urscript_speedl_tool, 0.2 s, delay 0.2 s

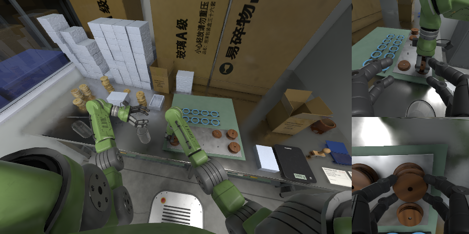R -8 711 369, 0 100 0, -99 0 13, 43, tips 19 -29 146, 18 30 146, -18 29 146, -18 -30 146. L -174 546 420, 91 40 5, 5 0 -100, 58, tips 18 37 146, 18 -37 146, -18 -37 146, -18 38 147. Base. Camera 1522, 0 79 61, 100 0 0

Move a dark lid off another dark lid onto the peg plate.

speedl(in_tool([-0.095, -0.141, -0.052, 0.00, 0.00, 0.00]), a=5) # right
rq_move(201) # right
set_thumb([0.000, 0.000, 0.000]) # right
set_index([0.000, 0.000, 0.000]) # right
set_middle([0.000, 0.000, 0.000]) # right
set_ring([0.000, 0.000, 0.000]) # right
speedl(in_tool([0.000, 0.000, 0.000, 0.00, 0.00, 0.00]), a=5) # left
rq_move(136) # left
set_thumb([0.000, 0.000, 0.000]) # left
set_index([0.000, 0.000, 0.000]) # left
set_middle([0.000, 0.000, 0.000]) # left
set_ring([0.000, 0.000, 0.000]) # left
set_base([0.000, 0.000, 0.00])
